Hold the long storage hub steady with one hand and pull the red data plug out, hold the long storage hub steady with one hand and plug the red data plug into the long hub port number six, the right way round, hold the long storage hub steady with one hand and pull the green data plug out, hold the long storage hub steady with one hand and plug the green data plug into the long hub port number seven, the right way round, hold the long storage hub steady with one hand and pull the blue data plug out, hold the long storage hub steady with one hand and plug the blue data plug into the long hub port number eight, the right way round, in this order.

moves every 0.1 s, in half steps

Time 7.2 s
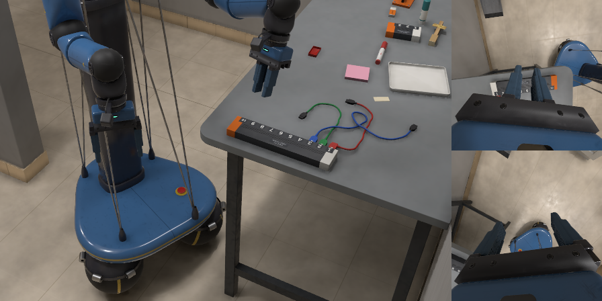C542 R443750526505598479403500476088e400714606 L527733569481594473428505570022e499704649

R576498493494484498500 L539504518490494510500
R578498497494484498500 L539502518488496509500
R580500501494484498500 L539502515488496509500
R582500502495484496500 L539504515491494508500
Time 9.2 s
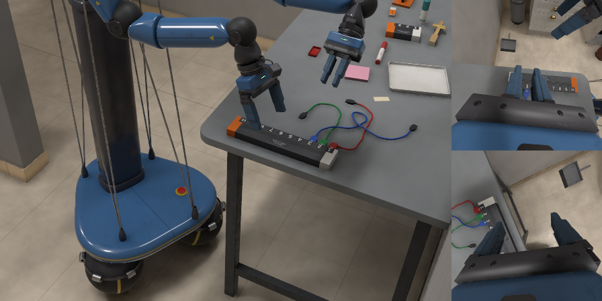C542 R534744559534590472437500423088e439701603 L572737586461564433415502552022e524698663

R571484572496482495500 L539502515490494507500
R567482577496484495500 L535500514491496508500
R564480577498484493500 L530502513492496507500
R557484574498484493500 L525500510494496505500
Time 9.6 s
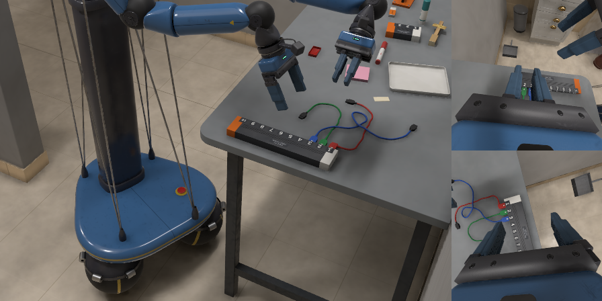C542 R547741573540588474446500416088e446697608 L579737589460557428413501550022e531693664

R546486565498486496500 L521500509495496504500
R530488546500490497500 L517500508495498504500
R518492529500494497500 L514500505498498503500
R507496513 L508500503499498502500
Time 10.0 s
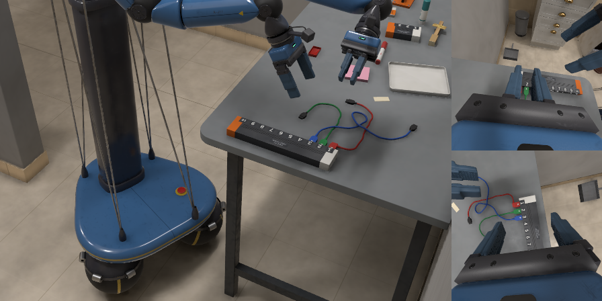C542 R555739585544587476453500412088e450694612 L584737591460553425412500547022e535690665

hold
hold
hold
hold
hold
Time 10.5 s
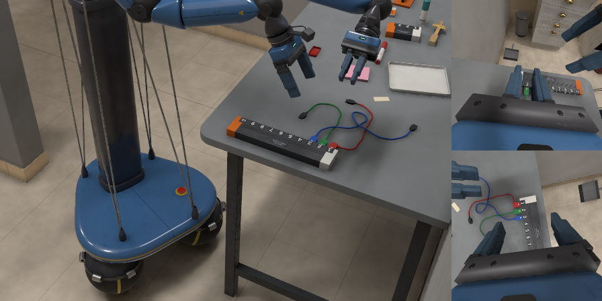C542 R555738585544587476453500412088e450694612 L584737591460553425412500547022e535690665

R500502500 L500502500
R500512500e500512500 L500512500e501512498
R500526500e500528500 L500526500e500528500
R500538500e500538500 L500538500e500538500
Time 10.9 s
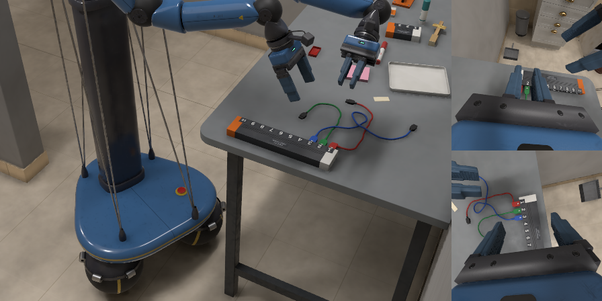C542 R555743585544587476453500412088e450697612 L584742591460553425412500547022e535693665

R500546500e500540500 L500546500e503538500
R500550500e499540502 L500548500e504536498
R499544502e500540500 L500544500e503536500
R499538502e500540500 L500538500e500538500
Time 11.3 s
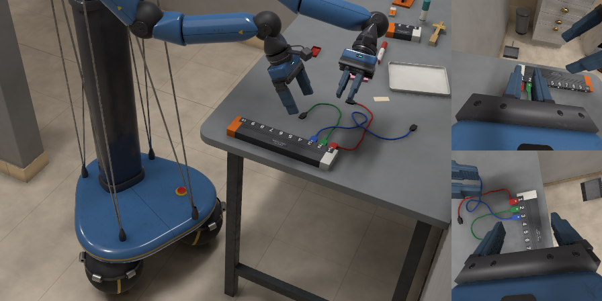C542 R555753585544587476453500412088e450706612 L584752591460553425412500547022e536701664

R500538500e500540500 L497538500e500540500
R498538499e500540500 L497538500e500540500
R498534499e500540500 L500534500e500540500
R500536500e500540500 L500536500e500540500
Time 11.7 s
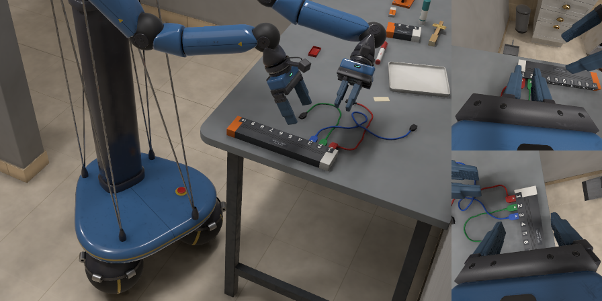C542 R555762585544587476453500412088e450715612 L584760591460553425412500547022e536710664

R500538500e500540500 L499540502e500540500
R500536500e500538500 L499538502e500540500
R499536502e500538500 L500536500e500538500
R499534502e500538500 L500534500e500538500
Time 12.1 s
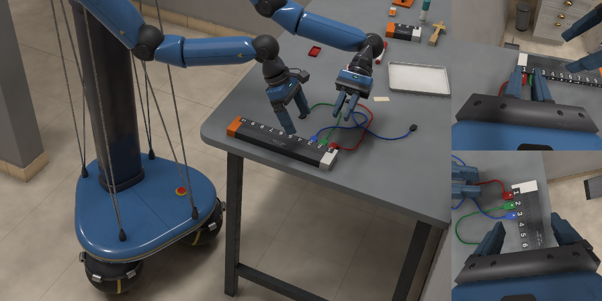C542 R555770585544587476453500412088e450723612 L584769591460553425412500547022e536719665

R500526500e500538500 L500524500e497542500
R500512500e503524500 L500512500e497528500
hold
hold
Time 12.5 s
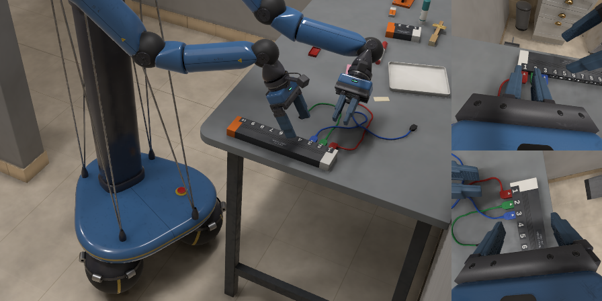C542 R555773585544587476453500412088e450729612 L584772591460553425412500547022e535725665

hold
hold
R498520499 L497514500502500494500
R500542497 L497532500504500485500
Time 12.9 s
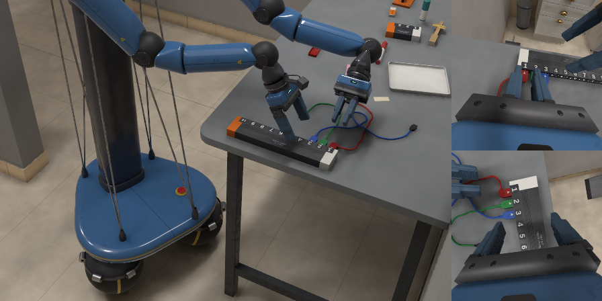C542 R555774585544587476453500412088e450729612 L584773591461554426412502547022e534725665

R500552497 L496546499506500479500
R498552499 L494550498507498478500
R497546498 L493544492505498484500
R498538499 L494534488503500490500
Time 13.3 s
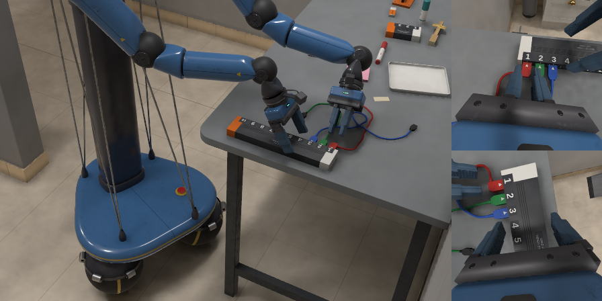C542 R555786584544587476453500412088e450729612 L583783590470562428413512547022e529729665

R500532500 L494526485502500494500
R500526500 L494518485
R500514500 L495510491
R499504502
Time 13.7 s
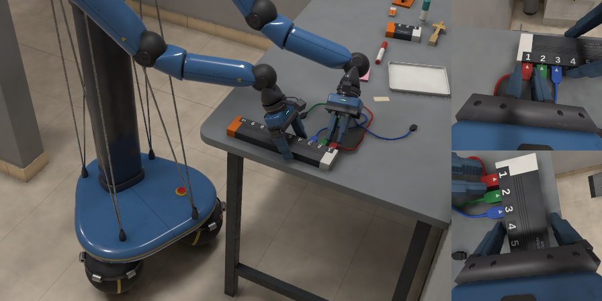C542 R555792584544587476453500412088e451728612 L582787587471564428413514547022e529729663

hold
hold
R500500500500498500460
R500500500500500500460
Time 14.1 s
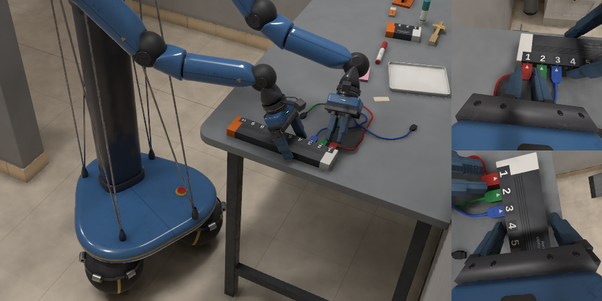C542 R555792584544587477453500412088e451728612 L582787587472564428413514547022e529729663

R500498500500500500460
R500498500500500500460
R500500500500500500460
R500500500500500500490
R500500500500500500490
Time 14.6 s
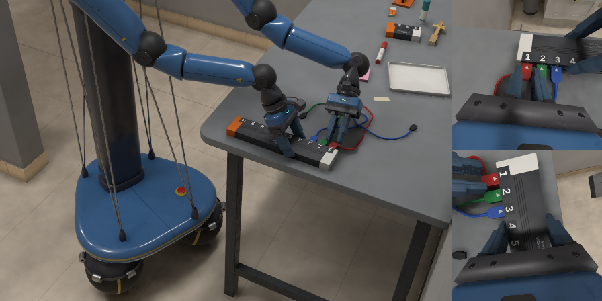C542 R555792584544587477453500412070e451728612 L581787587472564428413514547022e529729663

R500504500500500500490
R500510500
hold
hold
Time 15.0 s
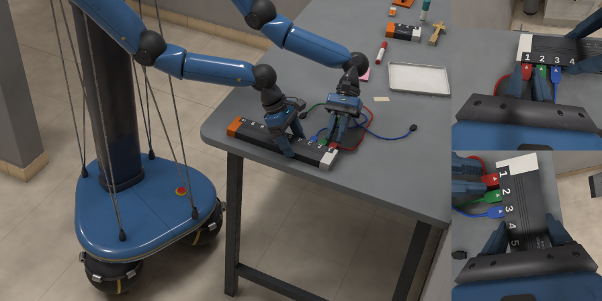C542 R555792584544587477453500412070e451728612 L581787587472564428413514547021e529729663

hold
hold
hold
R500514500 L501500496
R500516500 L499502492
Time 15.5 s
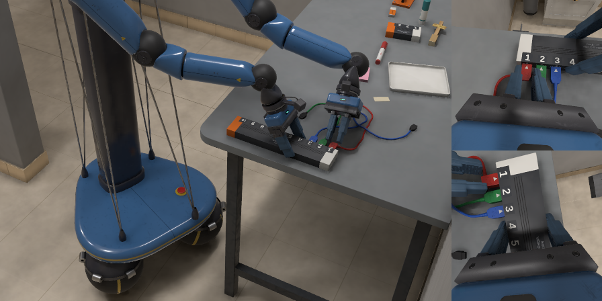C542 R555792584544587476453500412070e451728612 L581787587472564428413514547021e529729663

R500516503500498500500 L497504488
L494506485502500501500
R502516504503496500500 L491506483502500504500
R502516507 L490508480501500506500
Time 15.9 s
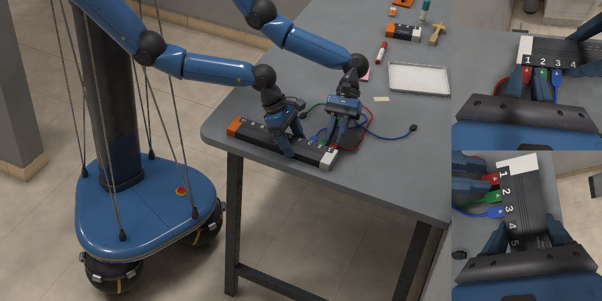C542 R555792584544586476453500412070e451728612 L581787585472564429413513547021e529728662

L490508480503500510500
L490510480506500512500
L492510484505500514500
R502516504 L494508488505500514500
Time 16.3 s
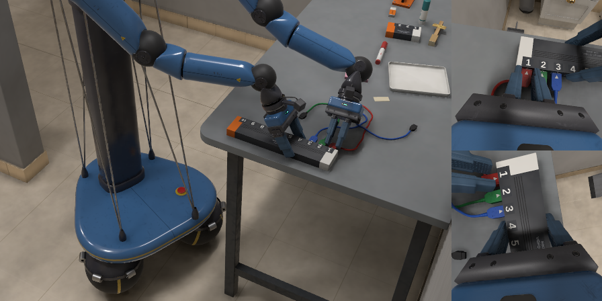C542 R555792584544586476453500412070e451728611 L580788583467565431412505547021e533723659

R502516504502498501500 L496506492504500511500
R500516503 L496504495
R500514500 L498500496
R500512500502500501500 L498498499
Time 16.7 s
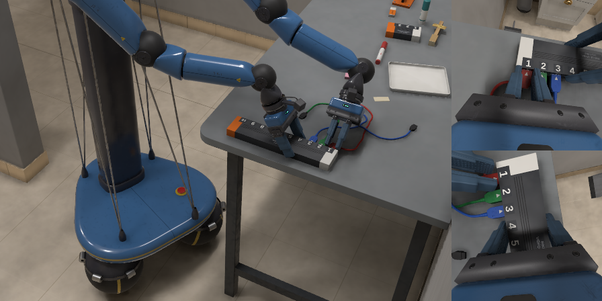C542 R555792584544586476453500412070e451728612 L580788583464565433412501548021e536720657

hold
hold
L498500499500500503490
L498498499500500503490
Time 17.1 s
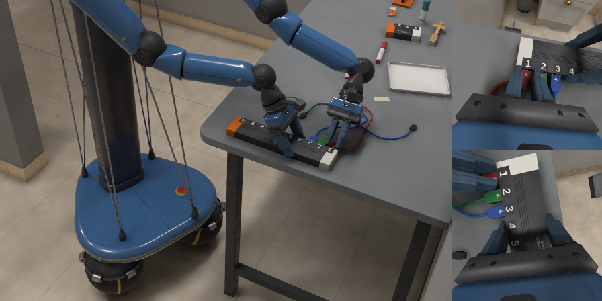C542 R555792584544586476453500412070e451728612 L580788583464565433412500547021e536720657

L498498499499500502490
hold
hold
hold
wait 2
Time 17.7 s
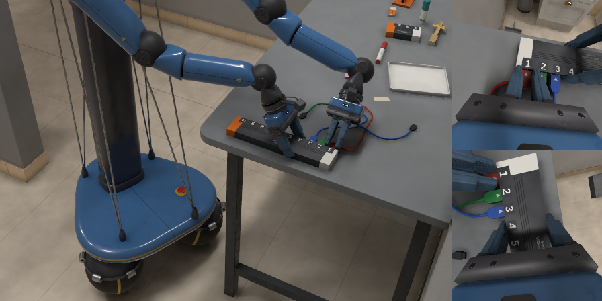C542 R555792584544586476453500412070e451728612 L580788583465565433412500547020e535721658

R498510499499502502500 L500500503502498501500
R498510496499504502500 L502500504503498500500
R496510495499506502500 L504500508
R496510492 L506500512
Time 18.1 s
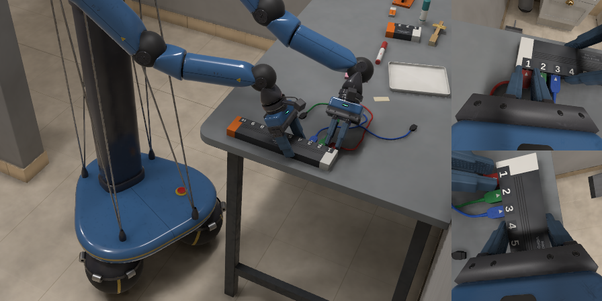C542 R555792584544586476453500412070e451728612 L580788583465565433411500546020e534722658

R495510491498508503500 L507500513
L508500516
R495510491499506502500 L510500520
R495510494 L513500523
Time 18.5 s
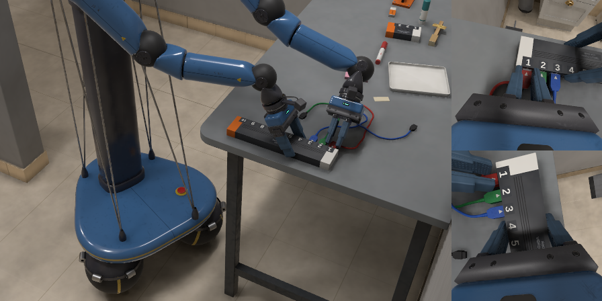C542 R555792584544587476453500412070e451728612 L581788585465565432411500546020e535723659

R498510496500502500500 L513500520
R500510500 L511500516
L505500509
R499510502502500501500
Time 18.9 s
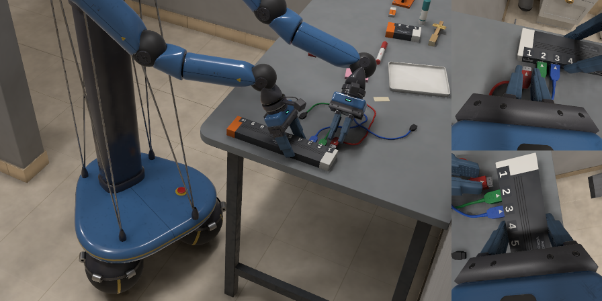C542 R555792584544586476453500412070e451728612 L583788589465566433411500546020e536722661

hold
hold
hold
hold
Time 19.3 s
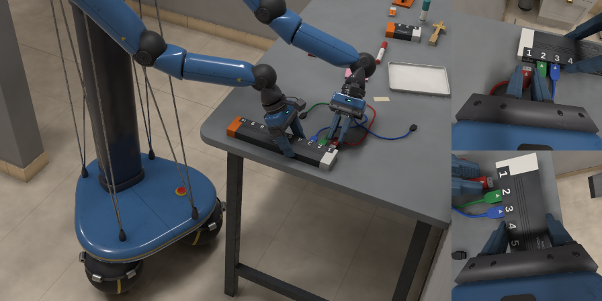C542 R555792584544587476453500412070e451728612 L583788589465566433411500546020e535722661

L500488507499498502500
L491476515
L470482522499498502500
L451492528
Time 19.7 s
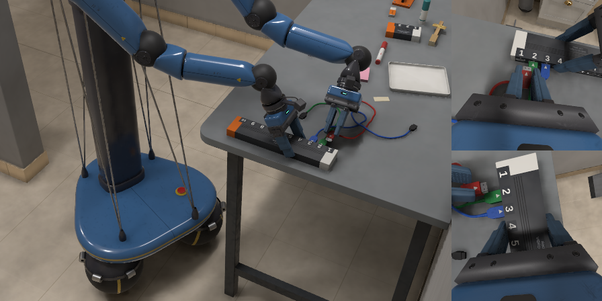C542 R555792584544587476453500412070e451728612 L578784593466565432411500545020e529730665

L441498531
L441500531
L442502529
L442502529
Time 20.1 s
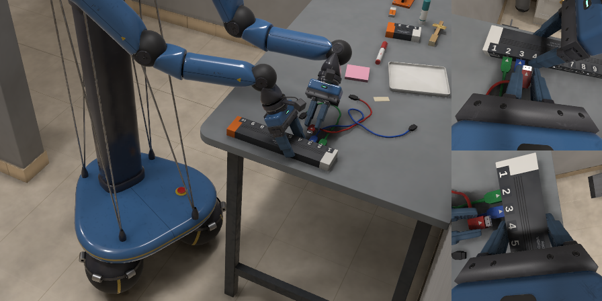C542 R555792584544587476453500412070e451728612 L565784599466565432410500545020e514741672

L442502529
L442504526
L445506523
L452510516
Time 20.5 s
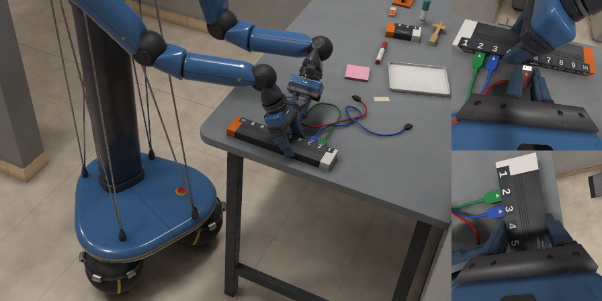C542 R555792584544587476453500412070e451728612 L553784605466565432410500544020e501747678

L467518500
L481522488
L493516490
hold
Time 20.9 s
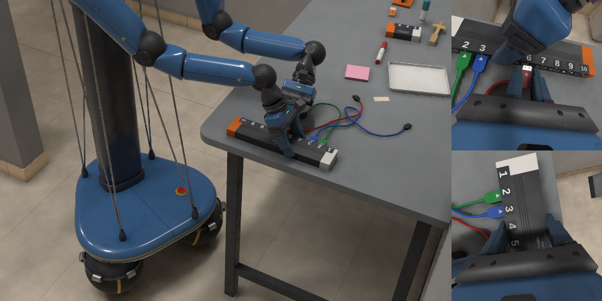C542 R555792584544587476453500412070e451728612 L548788604466565432411500545020e497748679

hold
hold
L500502500505500496500
L501502498510500493500
L501502498513500493500
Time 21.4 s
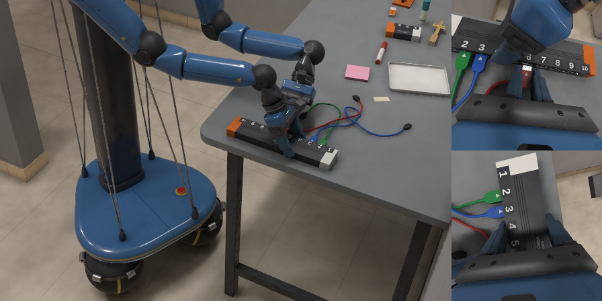C542 R555792584544587476453500412070e451728612 L548788604467568435411500545020e496748679

L501502498516500492500
L501502498515500494500
L501500498511500496500
hold
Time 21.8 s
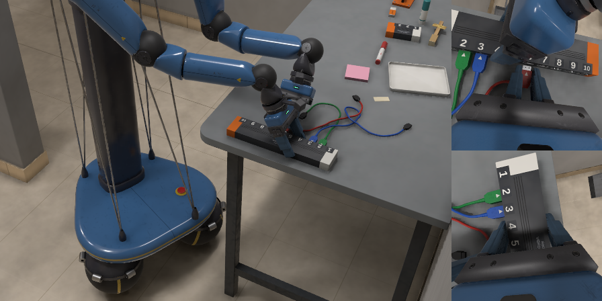C542 R555792584544587476453500412070e451728612 L548788604471576442411500545020e496748678

hold
hold
R500512500 L500502497
R500514500 L498502493
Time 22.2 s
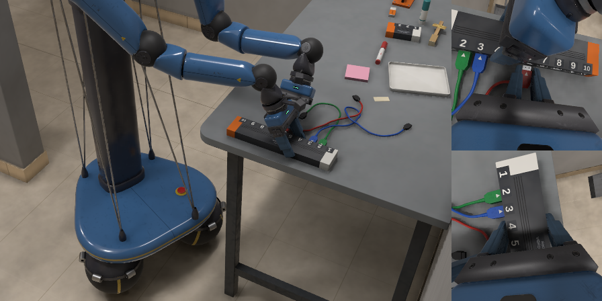C542 R555792584544587476453500412070e451728612 L548789603471577442411500545020e496748677

L496502492
L498502493
R499516502 L499502494497500498500
L499502494496500495500
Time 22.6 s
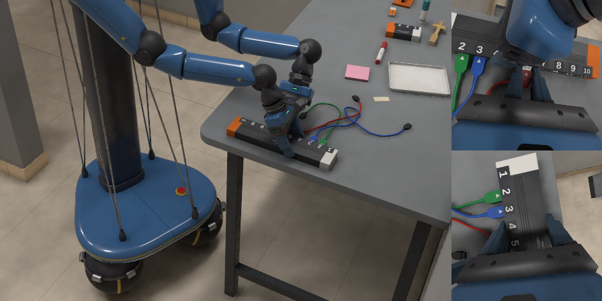C542 R555792584544587476453500412070e451728612 L547789602472576442411501545020e496748678

L499500494500500503500
L499498494504502511500
L499500494501502506500
L500500497498500499500
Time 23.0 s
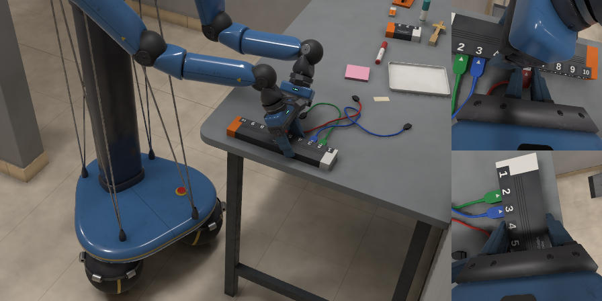C542 R555792584544587476453500412070e451728612 L547789602470576443411499545020e497747677

hold
L501502498498500499500
hold
hold
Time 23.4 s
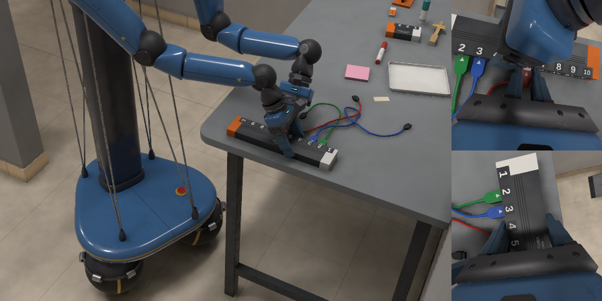C542 R555792584544587476453500412070e451728612 L547789602472577442411501545020e496748677

R500516503 L498502496
L498502493499500502500
hold
hold
hold
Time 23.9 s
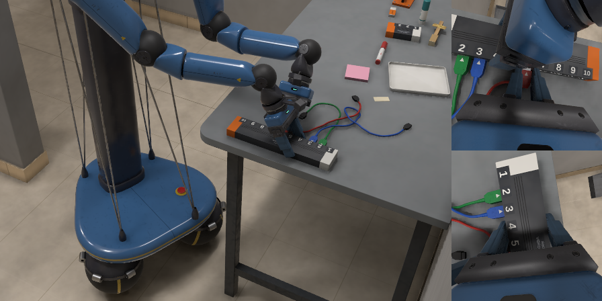C542 R555792584544587476453500412070e451728612 L547789601472576442410501544020e496748677

L498500493494502505500
R501516506503502500500 L496500492487504507500
R502516507 L496500489488502506500
R503516510 L494500488494500505500
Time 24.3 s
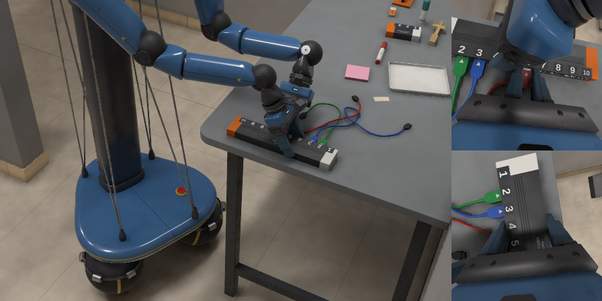C542 R555792584544587476453500412070e451728612 L547789601469573439411501545020e496748678

R504516511504502498500 L494498485
R506516512 L492500481495502504500
hold
L494502488
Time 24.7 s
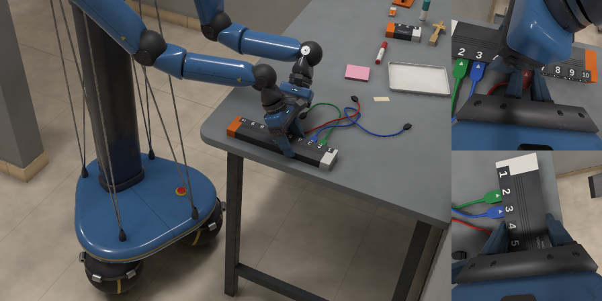C542 R555792584544586476453500412070e452728612 L546788600469572438411500545020e496748677

R504516508503502500500 L496502492499502502500
R500516503 L500504497500500500500
R500516500502500501500 L500504500500500500500
R498514499 L503504502
L502504501
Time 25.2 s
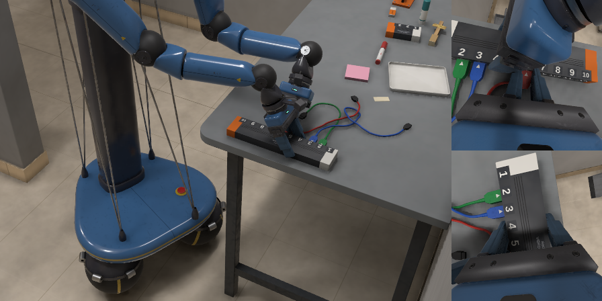C542 R555792584544586476453500412070e451728612 L546788600469572438411501545020e496748677

R498512499 L502504501503500500500
R500510500
hold
hold
L500504500503500500510
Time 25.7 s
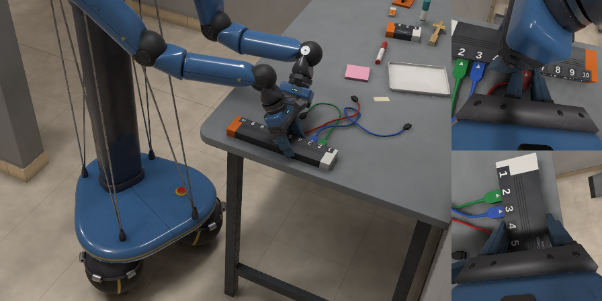C542 R555792584544587476453500412070e451728612 L546788600469572438411501545020e496748677

L500504500503500500506
hold
L504502498500500500500
L508494506
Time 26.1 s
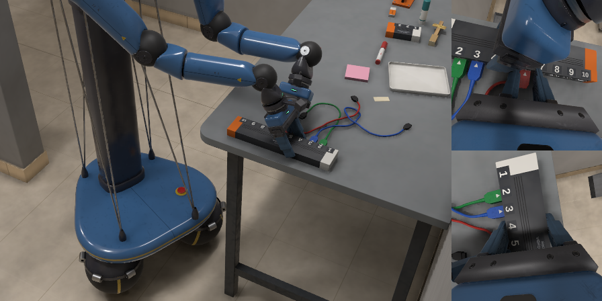C542 R555792584544587476453500412070e452727612 L546789600469572438411500546026e496748677

L513486520
L526482525499500502500
L541482519495500504500
L560486501488502506500
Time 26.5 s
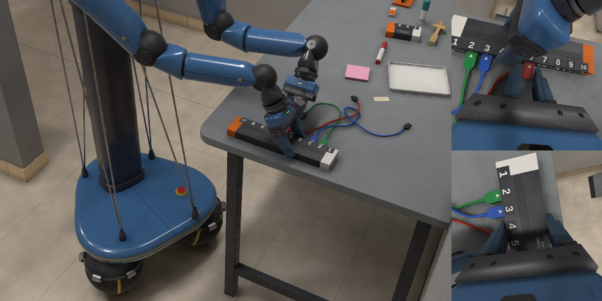C542 R555792584544587476453500412070e452727612 L552785605468571437411500545026e499747678

L577490479483502509500
L584494466481500511500
L582496465481500511500
R497510500 L573502468484500508500
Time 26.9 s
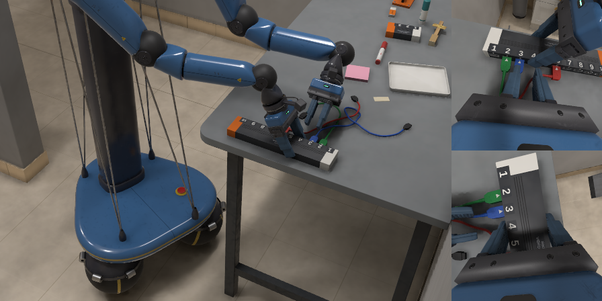C542 R555792584544587476453500412070e451728612 L569783599462558428412499547026e519738671

L552516472489500504500
L528528476493500502500
L509528482
L498520486
